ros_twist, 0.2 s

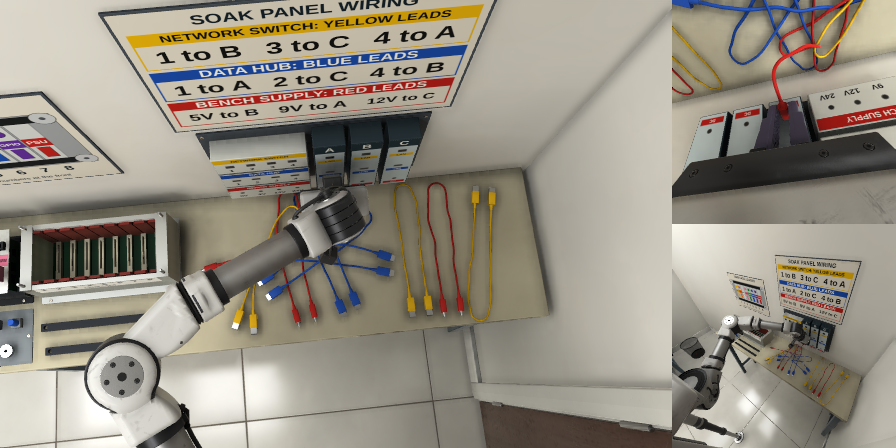R 812 -242 135, 44 -6 -89, 14 99 0, 13. Base. Camera 491 -165 1189, 24 -6 -97, -25 -97 0

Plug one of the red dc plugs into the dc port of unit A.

twist: {linear: {x: 0.001, y: 0.003, z: 0.000}, angular: {x: 0.00, y: 0.00, z: 0.00}}
gripper: {position: 0.026}
cmd_vel: {linear: {x: -0.001, y: 0.001}, angular: {z: 0.00}}
